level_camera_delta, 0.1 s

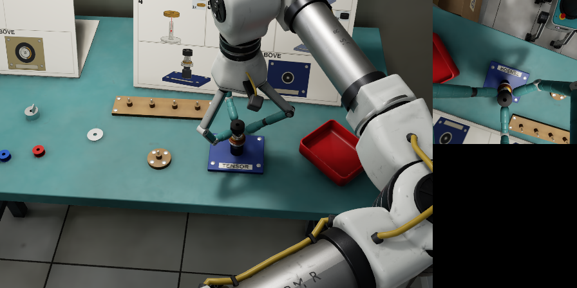R 28 691 564, 0 100 0, -96 0 26, 29, tips 0 -21 168, 18 11 168, -18 10 167. Base. Camera 1622, -1 78 62, 100 1 0

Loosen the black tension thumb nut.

R500501501500540500491t500505500i497498500m504498500
